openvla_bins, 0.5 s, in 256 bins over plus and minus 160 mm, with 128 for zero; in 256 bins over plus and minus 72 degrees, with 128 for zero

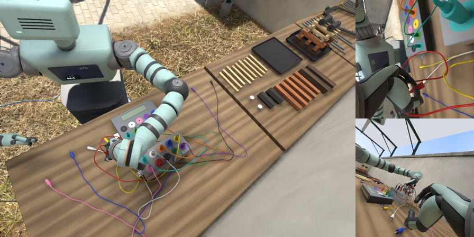R -527 81 619, 65 15 75, 76 2 -66, 11, tips 14 23 90, 14 56 92, 5 36 62. L -271 136 623, -70 57 43, 20 73 -66, 1, tips 14 -28 90, 16 -46 91, 6 -37 53. Base. Camera 1584, 14 -46 -88

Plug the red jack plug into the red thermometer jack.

128 128 128 128 128 128 33 128 128 128 128 128 128 128 128 128 123 97 123 142 83 90 0 128 128 128 128 128 128 128 128 128 128 128 128
